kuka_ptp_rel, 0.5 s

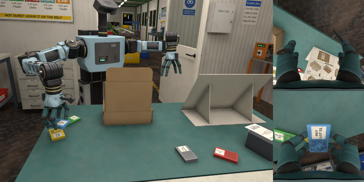R joints 60 71 -54 82 80 -95 60, 482 -477 939, 0 0 -100, 60 -80 0, 50, tips 19 -32 131, 19 33 131, -19 33 131, -19 -33 131. L joints 89 57 -71 107 89 -102 -41, 482 242 1059, 14 -1 -99, 1 100 0, 112, tips 19 66 131, 19 -66 131, -19 -66 131, -19 66 131. Torso joints 691. Base. Camera 1236 -688 1347, -72 61 -34, 64 77 4

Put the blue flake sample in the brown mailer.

R: PTP_REL {A1 0.26, A2 -0.63, A3 -0.10, A4 -0.49, A5 -0.37, A6 -0.25, A7 0.04}
R: GRIP(35.1)
L: PTP_REL {A1 -0.14, A2 -0.11, A3 -0.12, A4 -0.66, A5 -0.14, A6 0.18, A7 -0.54}
SET_base({forward -36.1, left -8.9, turn_left -13.42})
